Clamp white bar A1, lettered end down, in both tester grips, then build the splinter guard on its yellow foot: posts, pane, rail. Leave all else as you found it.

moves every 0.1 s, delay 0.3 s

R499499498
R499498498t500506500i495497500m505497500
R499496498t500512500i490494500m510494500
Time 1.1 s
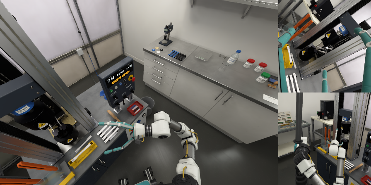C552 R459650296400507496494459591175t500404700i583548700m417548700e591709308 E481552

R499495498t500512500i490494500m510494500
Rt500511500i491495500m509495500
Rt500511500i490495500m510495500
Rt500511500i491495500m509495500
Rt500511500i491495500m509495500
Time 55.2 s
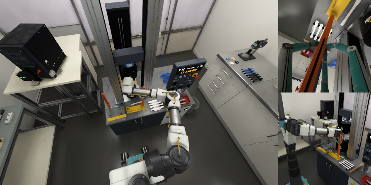C557 R510744396544589512475499597010t500476699i505503697m496503697e560676346 E485557

hold
R499497498
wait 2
R501498500
R502498501e502493501
R502499501e501490502
R501500500e501489502
R500502499e499491502
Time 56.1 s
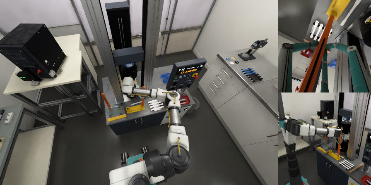C557 R510744396544589512475500597010t500476699i505503697m496503697e560675346 E485557

R500503499e499492502
R499503499e498492502
R499503499t500535486i485475488m513475489e498492502
hold
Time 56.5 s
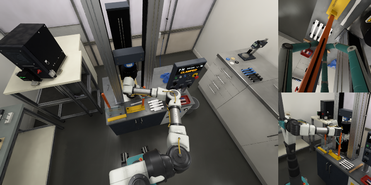C557 R511746396544589512475500597010t500476699i505503697m496503697e561672346 E485557

R499500498
hold
hold
R499501498
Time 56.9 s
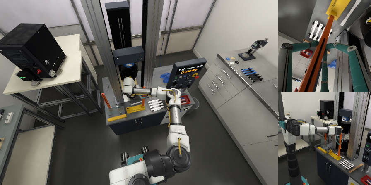C557 R511747396544589512475499597010t500476699i504502697m496503697e560670347 E485557

R499506498
R499514498
R499521499
R499523499
R500521498
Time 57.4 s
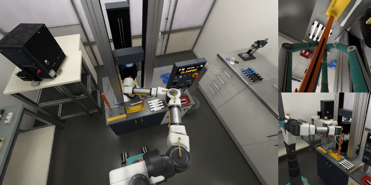C557 R511749396544589512475499597010t500476699i504502697m496503697e560671347 E485557

R500514498
R499508498
hold
hold
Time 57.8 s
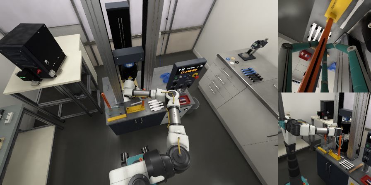C557 R511757396544589512475500597010t500476699i504502697m496503698e559675346 E485557

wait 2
R500498498t500519494i491489495m508490495
Rt500501500i500500501m500500501
Rt500499500i501500500m499500500
R499498499t500498500i501500500m499500500
Rt500499499i502500499m498500499
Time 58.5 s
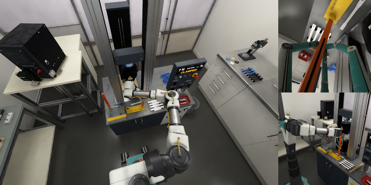C557 R511758396544589512475499597012t500475699i505504698m495504698e559675346 E485557

Rt500498499i502501499m498501499
Rt500491500i514507500m486507500
Rt500489501i518510501m482510501
Rt500494501i515508502m485508502
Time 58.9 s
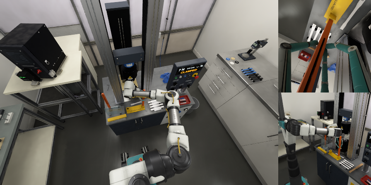C557 R511758396544589512475500597017t500472698i507504698m493505697e559675346 E485557

Rt500500501i507504501
Rt500503501
R498498498t500502500i502501500m498501500
R494496497i501500500m499500500
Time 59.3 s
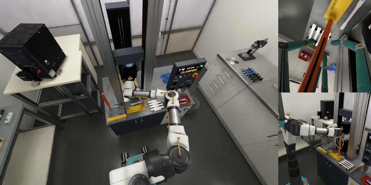C557 R511758397544589512475500597050t500463699i525514699m475514699e559675346 E485557

R488493495t500504500i501501500m499501500
R479487493t500504500e484494503
R470483490e478490504
R463480488500499500500e473481505
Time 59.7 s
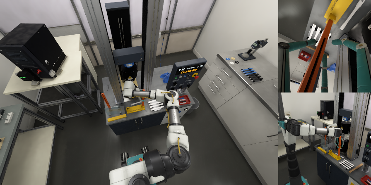C557 R509757396544589512475500597050t500466700i526515699m474515699e558675346 E485557

R460481486500496500500e471480505
R461483485500491500500
R462487484500486500500
R464491483499481500500
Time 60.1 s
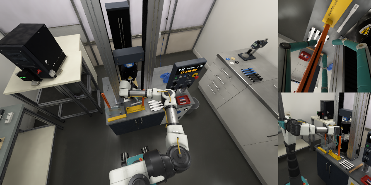C557 R499752393544589513473499596048t500469700i526515699m474515699e550670348 E485557

R465493483499478500500
R465494482499477500500
R465494482499476500500e489494500
R465494482499476501500e490494500
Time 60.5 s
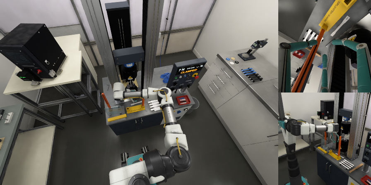C557 R487748388541589520456500590048t500469700i526515699m474515699e544668348 E485557

R466494483499476501500e490494500
R466495483500476501500e490495500
R466495483500476500500
R466495483500476500500
